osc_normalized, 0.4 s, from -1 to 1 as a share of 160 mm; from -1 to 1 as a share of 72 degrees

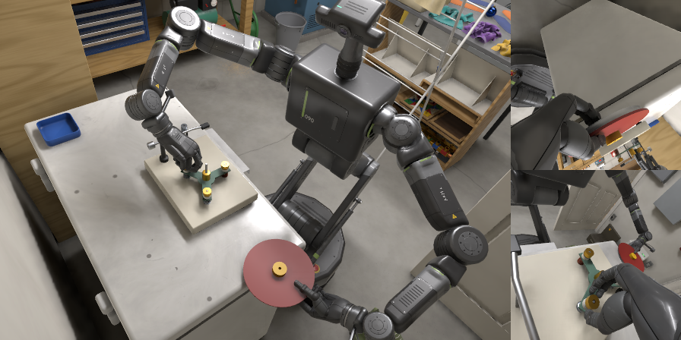R 470 -202 944, -1 -1 -100, -37 93 0, 26, tips 15 26 124, 24 68 126, 7 68 125, -10 40 66, -21 39 59. L 491 253 857, 4 -97 24, -1 24 97, 10, tips 15 -35 124, 24 -60 125, 7 -60 125, -10 -43 56, -22 -41 51. Base. Camera 914 362 1756, -54 -38 -75, -67 74 10

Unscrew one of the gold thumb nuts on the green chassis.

[-0.001, -0.006, 0.004, 0.003, 0.001, -0.566, 0.45, 0.000, 0.000, 0.000, 0.000, 0.000, 0.000, 0.000, 0.000, 0.000, 0.000, 0.000, 0.000, 0.000, 0.000, 0.000, 0.000, 0.000, 0.000, 0.000, 0.000, 0.000, 1.00, 0.000, 0.000, 0.000, 0.000, 0.000, 0.000, 0.000, 0.000, 0.000, 0.000, 0.000, 0.000, 0.000, 0.000, 0.000, 0.000, 0.000, 0.000]
